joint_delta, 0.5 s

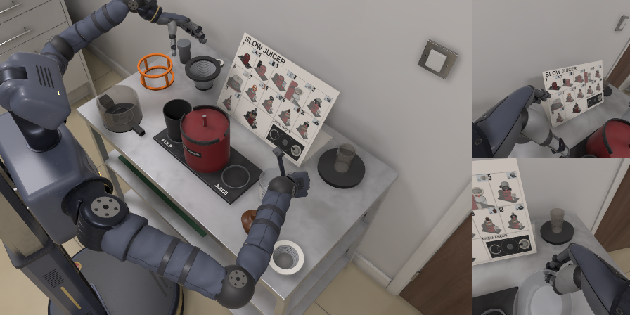R joints 68 60 -78 94 69 -41 73, 624 -258 90, 8 59 -80, 93 -33 -15, 0, tips 15 41 123, 24 50 125, 6 53 124, -10 40 63, -21 39 56. L joints 62 58 -37 95 88 -68 42, 598 257 290, 0 -64 -77, -100 0 0, 96, tips 15 12 123, 21 -106 124, 4 -106 125, -13 -107 122, -28 -104 102. Torso joints 635. Base. Camera 34 -786 1245, 35 48 -80, 81 -59 1

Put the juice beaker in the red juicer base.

R531496523584458420591501t508544468i493476486m498477484r500500495l500501496 L500500500499500500499500 B500500500
